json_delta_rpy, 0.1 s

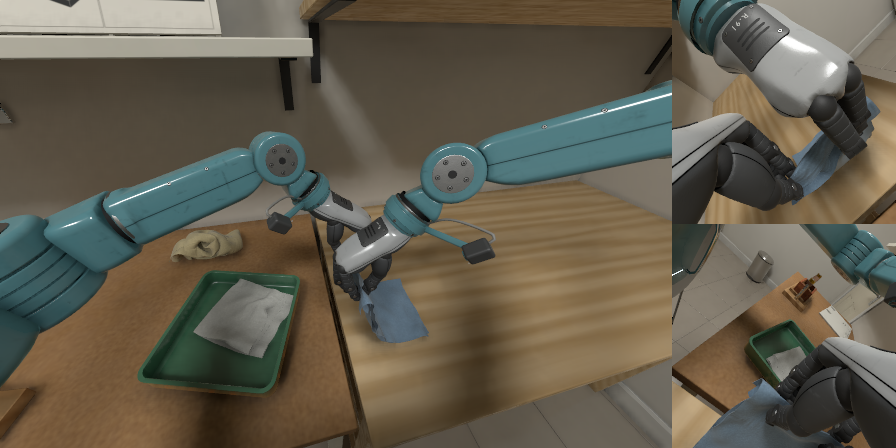R 426 -100 155, 0 0 -100, 5 100 0, 0, tips 13 36 125, 20 50 125, 5 51 127. L 508 -103 156, 0 0 -100, 5 100 0, 0, tips 15 -37 125, 21 -51 126, 5 -51 126. Base. Head -12 38. Camera 218 -18 469, 77 -16 -62, -21 -98 0

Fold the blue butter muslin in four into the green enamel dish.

{"left": {"grip": 0.01}}
